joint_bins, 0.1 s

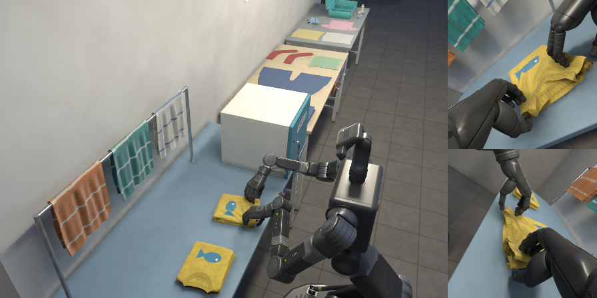R joints 30 35 -22 86 83 -76 -60, 479 -199 31, 5 18 -98, 26 95 19, 40, tips 15 19 124, 21 74 125, 4 75 125, -12 75 122, -28 77 109. L joints 35 8 -66 105 -11 -94 68, 433 -37 32, 19 1 -98, -98 -5 -19, 38, tips 15 -21 125, 21 -73 125, 4 -74 125, -13 -74 122, -27 -76 109. Torso joints 293. Base. Camera -1 1249 1439, 34 -74 -58, -91 -40 -2

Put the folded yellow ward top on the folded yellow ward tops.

128 128 128 127 128 129 127 106 128 128 128 128 128 128 128 128 128 128 128 128 128 128 128 127 128 128 127 127 129 128 101 128 128 128 128 128 128 128 128 128 128 128 128 128 128 128 128 128 128 128
